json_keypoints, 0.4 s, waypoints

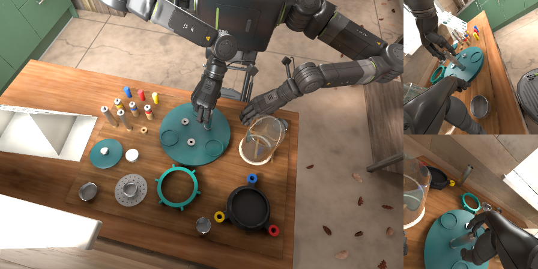R 434 -27 129, 0 -1 -100, 97 -26 0, 46, tips 15 16 125, 24 77 125, 6 77 125, -10 41 65, -21 39 59. L 356 147 63, 0 0 -100, -39 92 0, 96, tips 15 12 123, 21 -106 124, 4 -106 125, -13 -107 122, -28 -104 102. Base. Camera 828 25 755, -44 -8 -89, -21 98 1
{"right": {"points": [434.5, -26.3, 249.1, 402.4, -18.7, 129.1, 466.0, -35.7, 129.1], "thumb": [15.2, 16.3, 124.7], "index": [23.8, 77.0, 125.3], "middle": [5.8, 77.1, 125.3], "ring": [-9.7, 40.8, 65.2], "little": [-21.0, 39.0, 58.8]}, "left": {"points": [356.5, 146.6, 183.1, 333.6, 199.9, 63.1, 379.1, 93.2, 63.1], "thumb": [15.1, 12.0, 123.1], "index": [21.1, -105.7, 124.2], "middle": [4.0, -106.2, 125.3], "ring": [-12.5, -106.9, 121.5], "little": [-28.1, -104.4, 102.2]}, "base": [0.0, 0.0, 0.000]}

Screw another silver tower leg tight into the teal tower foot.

{"right": {"points": [435.4, -32.6, 296.0, 402.8, -25.4, 176.1, 467.5, -39.7, 175.9], "thumb": [14.8, 15.9, 124.0], "index": [23.7, 76.8, 124.7], "middle": [5.8, 77.0, 125.3], "ring": [-9.7, 40.8, 65.9], "little": [-20.6, 39.1, 59.0]}, "base": [0.1, 0.1, 0.000]}
